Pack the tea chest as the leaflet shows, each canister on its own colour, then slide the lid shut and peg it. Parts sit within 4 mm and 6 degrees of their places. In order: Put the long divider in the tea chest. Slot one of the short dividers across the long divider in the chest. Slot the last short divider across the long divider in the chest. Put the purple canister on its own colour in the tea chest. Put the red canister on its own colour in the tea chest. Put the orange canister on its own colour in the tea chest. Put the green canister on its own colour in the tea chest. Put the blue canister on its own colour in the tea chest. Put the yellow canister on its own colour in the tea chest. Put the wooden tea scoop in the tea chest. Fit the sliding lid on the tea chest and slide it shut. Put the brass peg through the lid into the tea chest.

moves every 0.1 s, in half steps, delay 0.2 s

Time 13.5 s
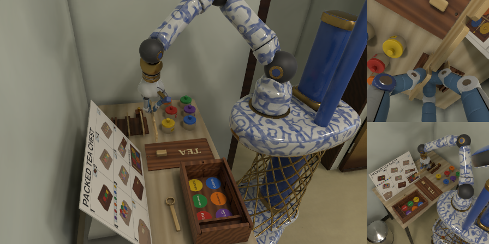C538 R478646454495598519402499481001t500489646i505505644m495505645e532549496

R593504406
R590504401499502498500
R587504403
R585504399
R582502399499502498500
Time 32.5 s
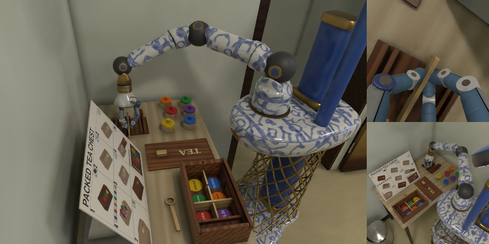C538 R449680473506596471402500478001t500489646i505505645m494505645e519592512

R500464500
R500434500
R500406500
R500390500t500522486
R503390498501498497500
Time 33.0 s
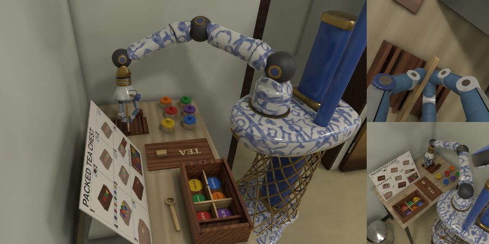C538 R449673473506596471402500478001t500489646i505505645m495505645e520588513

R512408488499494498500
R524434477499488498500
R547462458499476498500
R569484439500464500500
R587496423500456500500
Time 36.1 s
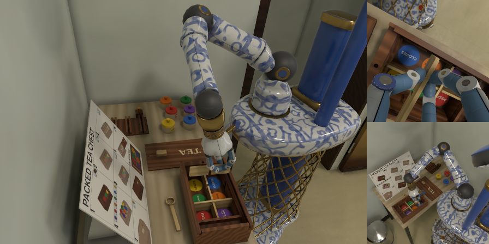C538 R536658397524597506518502402001t500489646i505505645m495505645e514567469

R501520502
R503516501
R502516499499500498500
R499518498500500496500
R497520499500500493500
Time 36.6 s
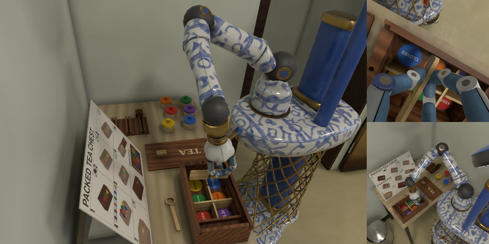C538 R537664397520598507517503402001t500489646i505505645m495505645e514567466

R497518499502500492500
R497510499501500495500
hold
hold
hold
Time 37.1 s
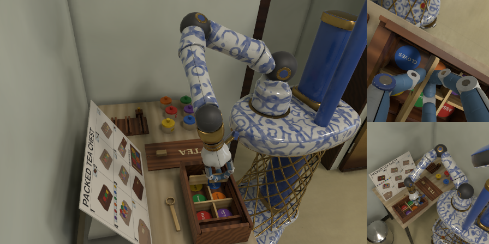C538 R536668397525596508518503402001t500489646i505505645m495505644e512572465

R498508501500500496500
R498518501500500493500
R498530501501500495500
R500538500
R500540500
R500534500
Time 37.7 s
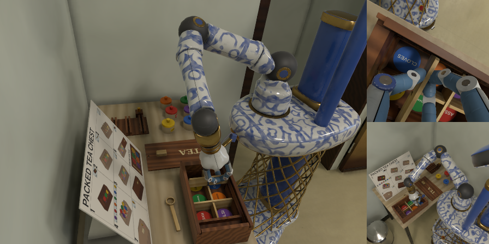C538 R536672397529595508518503402001t500489646i505505645m495505644e510575465

R500520500
hold
R500500500
hold
Rt500517490i482488486m518488486
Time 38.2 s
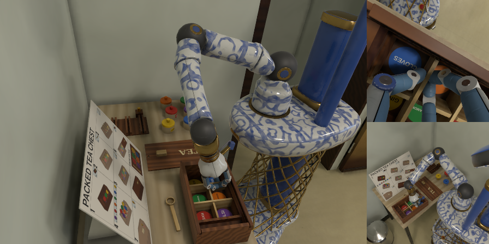C538 R536679397529595508518503402001t500489646i505505645m495505644e509580463

Rt500506497i493495496m506496496
R499500498t500499500i501500500m499500500
Rt500499500i501501500m499501500
R500496500t500499500i501501500m499501500
R496484498t500499499i501501499
R492468498m499500499
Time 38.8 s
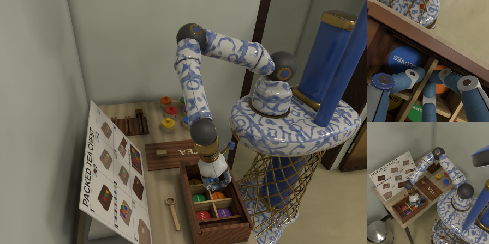C538 R536679397529595508518503402005t500487647i507506645m493506645e509580463

R486450496
R485440497t500498500i504501501m496501500
R487448510501502502500t500491501i510504502m490504502
R490462531t500492501i511504502m490504502
R492476565500506504500m492503501
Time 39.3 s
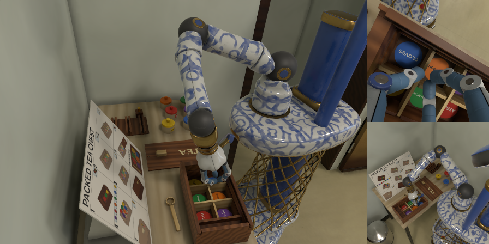C538 R534669396529596508518503402008t500485646i508507645m491507644e511575465

R488488595500508507500t500498500
R485496617500510507500i502501500e532468611
R483498626500510507500e544470618
R483498630501510509500i501500500e557468617
R483500630501510509500
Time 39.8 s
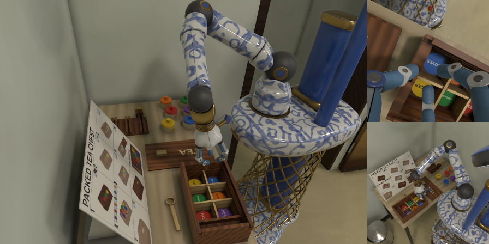C538 R530663415524597506512503401028t500477647i519511647m481511646e516565485

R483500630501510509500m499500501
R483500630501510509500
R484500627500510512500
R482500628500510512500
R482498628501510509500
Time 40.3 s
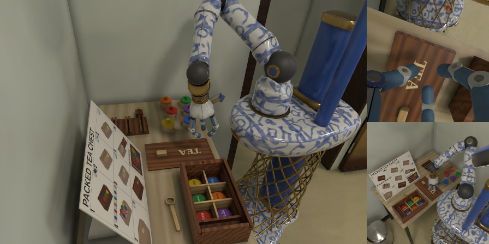C538 R525663450516599502502502400029t500477647i520511647m480511647e536558514

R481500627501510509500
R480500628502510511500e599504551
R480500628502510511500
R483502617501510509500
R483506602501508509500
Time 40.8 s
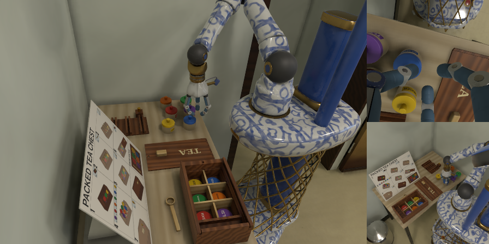C538 R520663485506600500492501400030t500477647i520511647m480511647e564556533

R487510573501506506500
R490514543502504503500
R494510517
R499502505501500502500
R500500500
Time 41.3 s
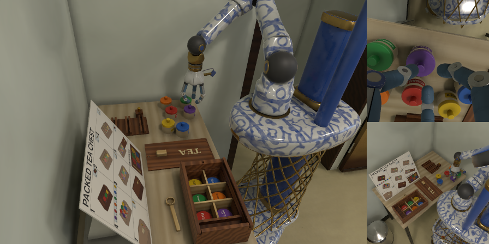C538 R517665508501600500485500401030t500477647i520511647m480511647e578559539

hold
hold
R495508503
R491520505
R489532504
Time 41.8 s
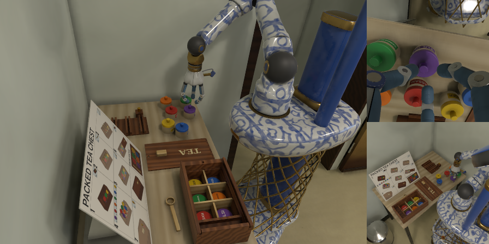C538 R517666509500600500485500401030t500477647i520511647m480511647e579559539

R489538504t500503500i498499500m503498500
R492534502500500500500t500505500i496498500m505497500
R498526501m505497500
R500514500t500505500i496497500m506497499
R500504500t500505500i496497500m506497499
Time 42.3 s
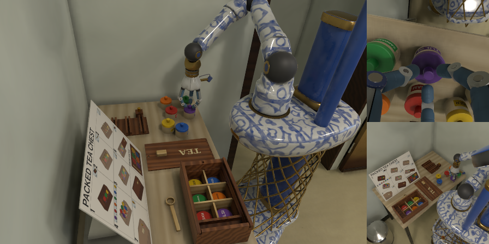C538 R514674510500600500485500401025t500480647i518511647m482510647e574565541

Rt500505500i496497500
Rt500505500i495498500m504498500
Rt500501499i498499499m501500499
Rt500507496i490495494m509495494
Rt500513493i483490489m517490489
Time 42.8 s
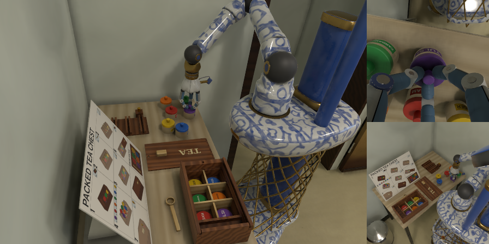C538 R514676510500600500486500401013t500486647i514508647m488507647e573566542

Rt500517491i479487486m521488486
R500498500t500516491i480488486m520489487
R500490500
R500478500
R500466500
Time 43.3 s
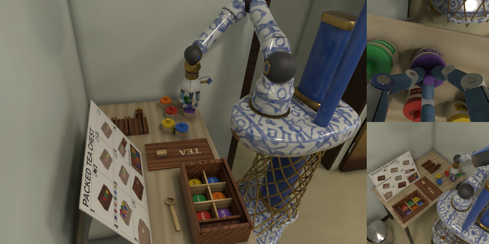C538 R514676510500600500486500401009t500487646i512507646m490506645e573566542

R500460500
R499464498
R500472500
R500486500
hold
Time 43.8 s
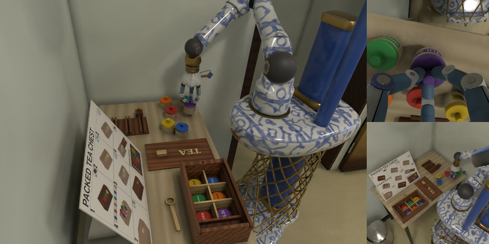C538 R514668510500600500485500401009t500488646i512507646m490506645e576561540

hold
hold
Re484462472
Re467428443
Re460420428
Re462432427
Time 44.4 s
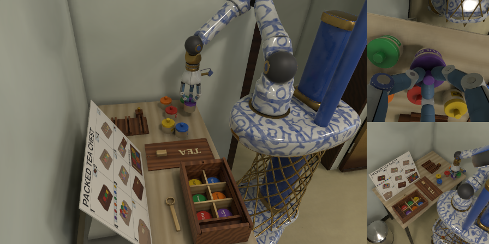C538 R514666510500600500485500401009t500488646i512507646m490506645e576557537

R499496503e464444426
Re464454431
Re466462434
R500498500500502500500e468470442
R498498501e478480458
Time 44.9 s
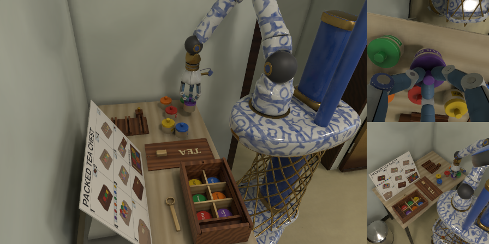C538 R514666510500600500486500401009t500488646i512507646m490506645e565540518

hold
hold
hold
R502484499e514494501
R501466497e533488501
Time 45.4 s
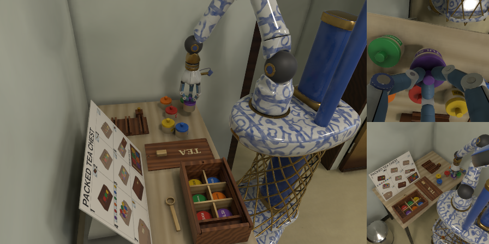C538 R514666510500600500485500401009t500488646i512507646m490506645e561536510

R505442488e550480499
R506428471e558474489
R511436447500502500500e545468467
R515456422500504500500
R519476394500504500500
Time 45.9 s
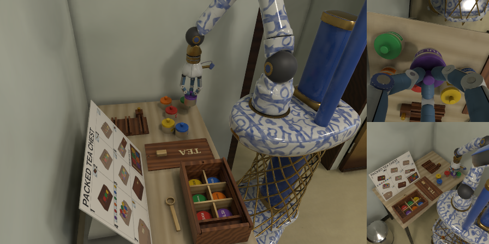C538 R515654507500600500485500401009t500488646i512507646m490506645e570532508

R522492378499506498500
R525500372499506498500
R525502372498506501500e487484438
R526502369498506501500e485488442
R524502370497506499500e480496449
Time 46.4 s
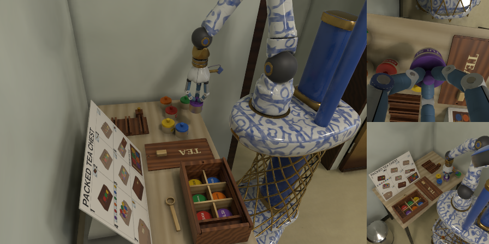C538 R520648480500600502481502402009t500488646i512507646m490506645e572524492

R522502371497506499500e473500458
R523500369497506499500e466504462
R523500369497506499500e457508462
R525502368497506499500e450514458
R525502368e440520456
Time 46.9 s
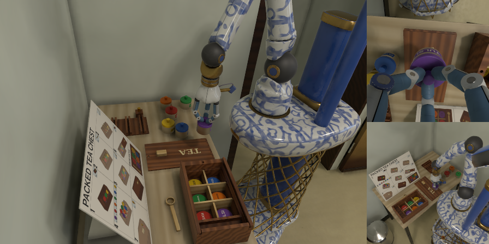C538 R526649449500600502476502403009t500488646i512507646m490506645e566523478

R526502369497504499500e425530463
R526502369497506499500e412544464
R523500369497506499500e412554452
R523500369497506499500e415562441
R526502374e418572435
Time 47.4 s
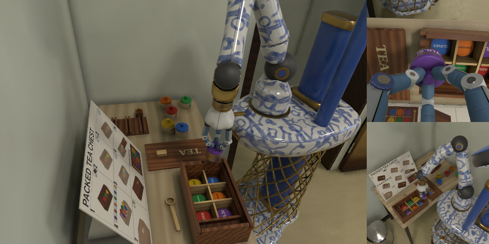C538 R533649414500600502472502404009t500488646i512507646m490506645e549530467

R522504399498504501500e430572444
R517504425e424588466
R515506438500500500500e399638478
R510510450e387696485
R501508469498502501500e421672491
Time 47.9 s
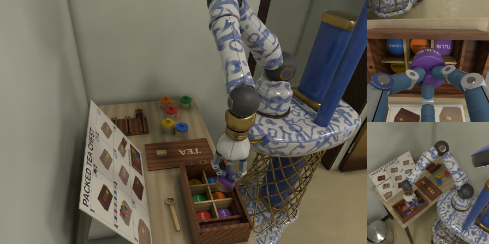C538 R539649381500600502467501406009t500488646i512507646m490506645e527549452

R497504490e467588499
Re492522502
R503500501498500501500
hold
R500498500i479488486m518490488
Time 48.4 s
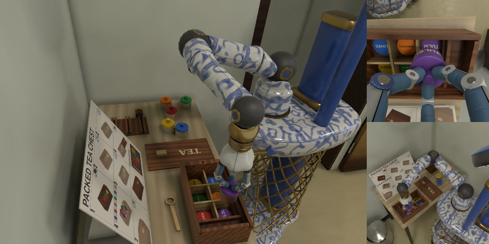C538 R540651375500600501465501406009t500488646i512507646m490506645e511580450

R499500503 B500501500
R498500508 B501503500
R497498515 B501507500
R497498518 B502510500
R497500523 B502512500
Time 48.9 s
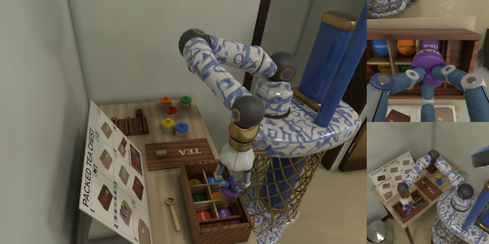C538 R540651375500600500465500406009t500488646i512507646m490506645e511580450

R495500526 B503513500
R495498526 B503513500
R497498523 B503511500
R495500519 B502509500
R496500514 B501507500
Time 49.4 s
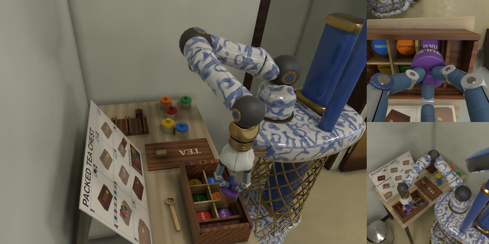C538 R540651374500600500465500406009t500488646i512507646m490506645e511579450

R500498507
R501498502
hold
hold
hold
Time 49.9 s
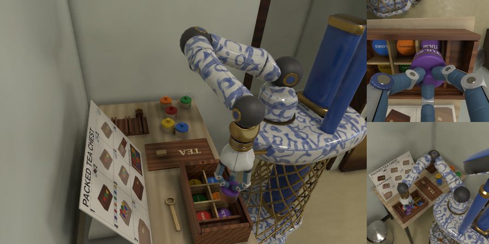C538 R540651375500600500465500406009t500488646i512507646m490506645e512578450

hold
R500508496499500498500e501500497
R500520488499502494500e501496495
R499538491e506486490
R499554498e507480489
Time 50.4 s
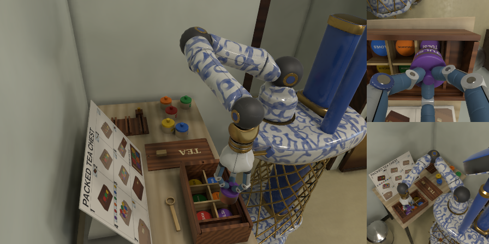C538 R540652374500600500465500406009t500488646i512507646m490506645e512578450

R500554500e501498490
R500548500e497514490
R500546500e495518491
R501544502e500506488
R500538500e504494486
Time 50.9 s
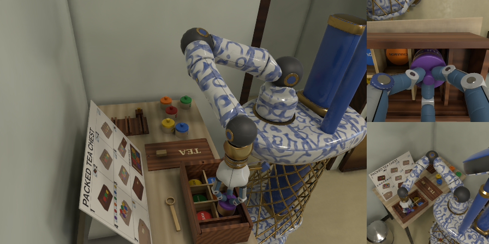C538 R540666373502600500465501406009t500488646i512507646m490506645e513578447

R498530501t500512494i484491490m514492492e503496489
R498518501t500504498i494497497m505497498
Rt500499500i501500500m499500500
Rt500499500i501500500m499501500
Rt500498500i501501500m499501500
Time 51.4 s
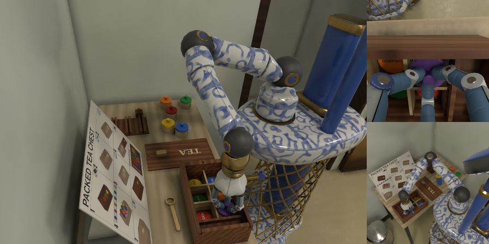C538 R540674373502600500465501406011t500487646i513507646m489506646e513579443

Rt500498500i502501500m498501500
Rt500497499m498501499
Ri502501500
Rt500498500m498502500
Rt500498501m497502501
hold
Rm498501501
hold
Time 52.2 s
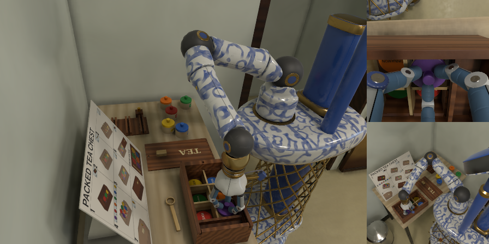C538 R540674373502600500465501406020t500481646i516509647m485509646e513579444

hold
R500484500
R500464500t500497500i503502500m497502500
R499436503t500496500m496502500
R499414510500502500500i503502500
R495410531500508500500
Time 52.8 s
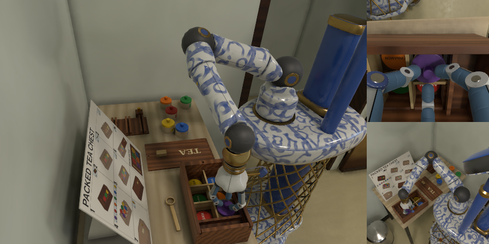C538 R540669373502600500465501406024t500480646i518510646m482510646e513576444

R490416554500514500500
R486422583501518502500e523450598
R481426599501522502500e530456615
R481436599503522501500e538462612
R484444588503520501500e541470599
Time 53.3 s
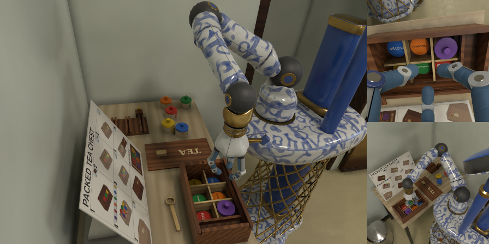C538 R537646387501600499455499411030t500477646i520511647m480512646e518562461

R489460564503514501500
R492474542503508501500
R495488519502504499500
hold
R500500500
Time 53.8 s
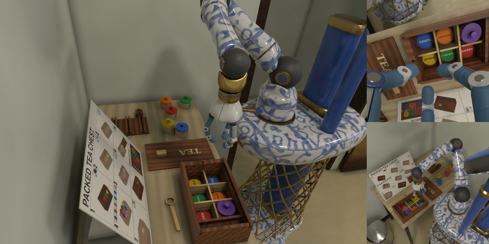C538 R534634404499600499444499417030t500477646i520511647m480512646e527555484

hold
hold
R499498503
R495494507500502500500
R489488513500504500500e517486513
R485482518500506500500e529474518
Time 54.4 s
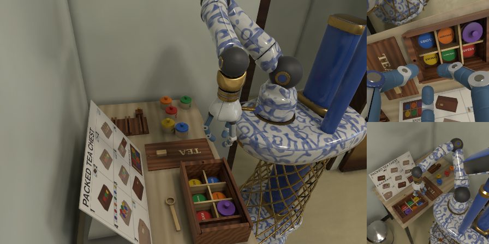C538 R533634405500600500443500418030t500477646i520511647m480512646e528555484

R480476525500506500500e537468524
R478472534500508500500e548464530
R477468539501510502500e559458530
R477462544499512503500e572452528
R476460546498512501500e580448523
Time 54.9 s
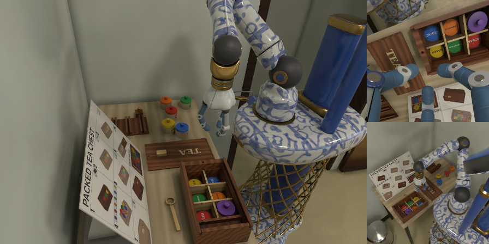C538 R528628412500600499438499421030t500477646i520511647m480512646e536549490

R475460549500514500500e589446513
R475460549501516502500e595446500
R477460548499516503500e599444486
R477462548499516503500e598446470
R477468548501516502500e595450452
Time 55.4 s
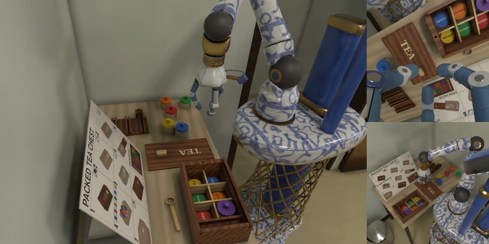C538 R522617425498600499429498430030t500477646i520511647m480512646e558536495

R477476544501516502500e585456436
R471482542501518502500e572460421
R467490542502518503500e553466409
R461500544502518503500e533476402
R458510548501518502500e512484398
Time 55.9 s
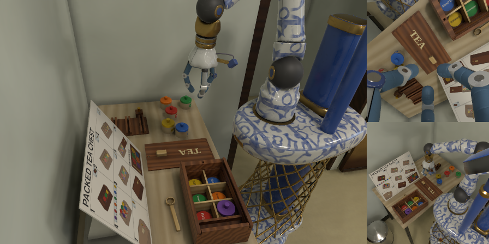C538 R515610437496600499419496442030t500477646i520511647m480512646e581523482

R452520553503518501500e488494400
R449530560503518501500e465502409
R449540567503518501500e449510421
R452550577500518500500e432518435
R457556585500516500500e423524452
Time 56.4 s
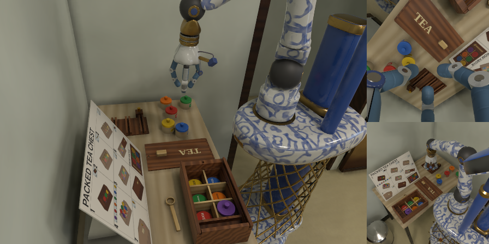C538 R503615450495600501411496455030t500477646i520511647m480512646e582520455

R463560591502516499500e417528470
R470564596502518499500e413532486
R479566598500518500500e414536499
R489566597500516500500
R496564593500514500500
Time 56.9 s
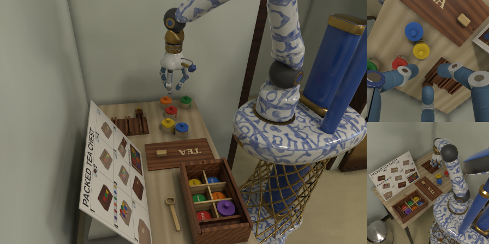C538 R493632474498600502405498470030t500477646i520511647m480512646e560527443

R502562587500514500500
R509558578500512500500e444536528
R513548566500510500500
R513540555500510500500
R512534544500508500500
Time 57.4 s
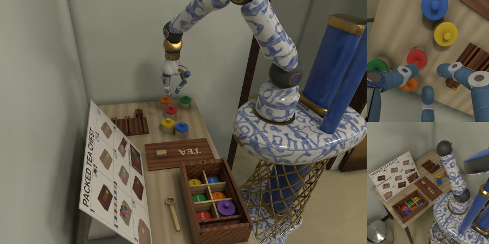C538 R493649496499600500402499482030t500477646i520511647m480512646e541537450

R509526532500506500500
R507514519
R502504508
R501502502
hold
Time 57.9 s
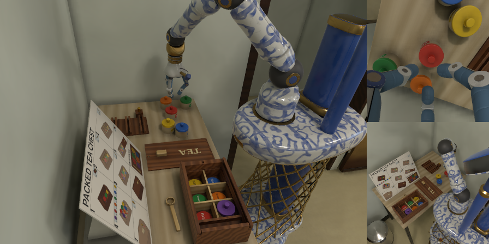C538 R496655505500600500401500487030t500477646i520511647m480512646e535542456

hold
R499512498
R496530500499500498500e478520499
R493548500
R491556501500498500500
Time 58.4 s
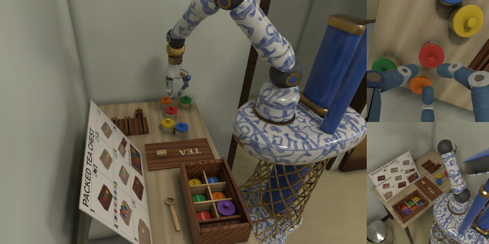C538 R495658505500600500401500487030t500477646i520511647m480512646e534542456

R491558501
R494554501500498500500t500502500i498499500m502499500
R497544499t500505500i496498500m504498500
R500532500
R500516500t500505500i496497500m504498500
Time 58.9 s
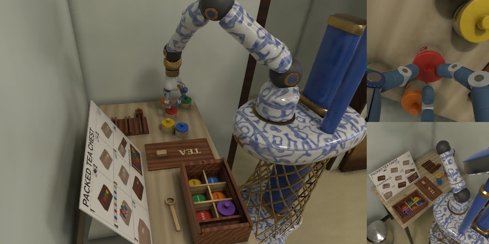C538 R493672505501600499401501485028t500478646i519511647m480511646e526551459

R500506500t500505500i496497500m504498500
Ri496498500m504498500
Rt500505500i496498500m504498500
Rt500504500i496498500m504498500
Rt500499500i501500500m501499500
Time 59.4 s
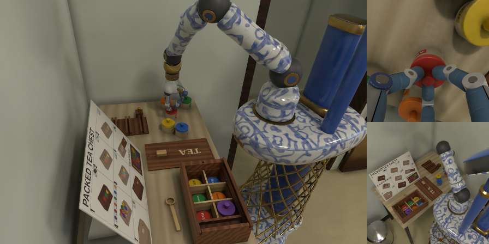C538 R493675505500600499401500485014t500486646i514508646m486508646e524553461

Rt500505497i492495496m507496496
Rt500512493i484491490m515491490
R500500500t500517491i478488486m520488487
R500486500
R500466500i480489487
R500438500
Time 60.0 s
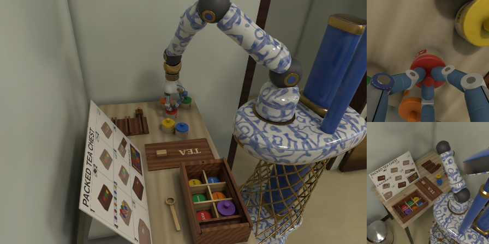C538 R493675505500600499401500485010t500488646i511507646m488507645e524553461

R500416496m519489487e534458471
R503408482
R506414462
R512436437
R519460413
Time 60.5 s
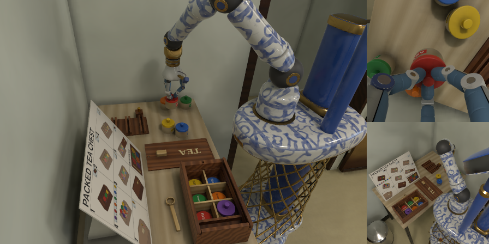C538 R493658504500600500401500485009t500488646i511507646m488506645e532544455

R524482391
R527494380
R528500377500498500500e556480444
R527500375
R527500375
